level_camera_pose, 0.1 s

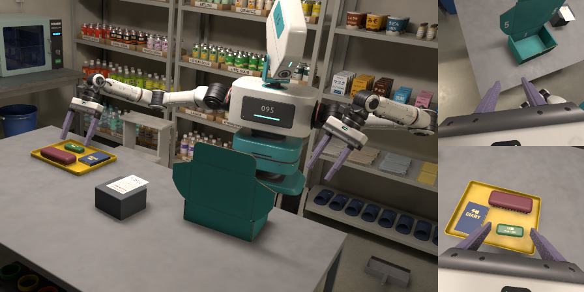R -521 668 1593, -22 86 -47, -91 0 42, 109. L 367 537 1205, -46 87 -21, -70 -20 69, 60. Base. Camera 718, 4 37 93, 100 -9 0
R370667648478586453409500542109 L592634551454587479430480569060 B500500500

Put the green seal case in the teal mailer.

R370671648478586453409500542109
